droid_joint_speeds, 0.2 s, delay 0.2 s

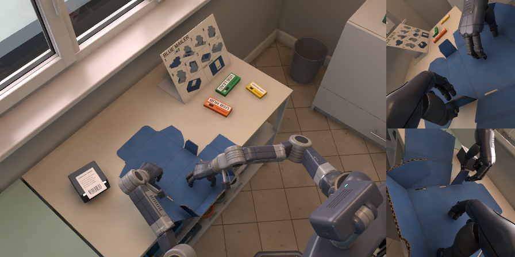R joints 21 69 -70 87 55 -72 20, 540 15 17, 0 2 -100, 77 64 1, 70, tips 15 4 124, 24 90 125, 6 89 125, -10 40 66, -21 39 59. L joints 20 83 -56 34 90 -83 -67, 671 157 60, 9 1 -100, -26 97 -1, 17, tips 15 -32 124, 23 -65 125, 6 -63 125, -10 -40 66, -22 -39 60. Torso joints 356. Base. Camera 86 558 1458, 38 -41 -83, -72 -69 1

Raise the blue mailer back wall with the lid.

[0.00, 0.00, 0.00, 0.00, 0.00, 0.00, 0.00, 0.19, 0.000, 0.000, 0.000, 0.000, 0.000, 0.000, 0.000, 0.005, 0.000, 0.000, 0.000, 0.000, 0.000, 0.000, 0.000, 0.00, 0.00, 0.00, 0.00, 0.00, 0.00, 0.00, 0.93, 0.000, -0.017, 0.000, 0.002, 0.014, 0.000, 0.000, 0.010, 0.002, 0.000, 0.000, 0.000, 0.000, 0.000, 0.000, 0.000, 0.000, 0.000, 0.00]
